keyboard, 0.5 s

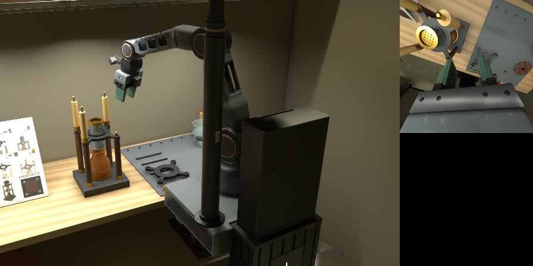R -271 533 1516, -25 96 14, 51 0 86, 44. Base. Camera 880, 1 41 91, 100 -2 0

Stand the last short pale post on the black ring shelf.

> d81 f51 w104 i1 e8 j1
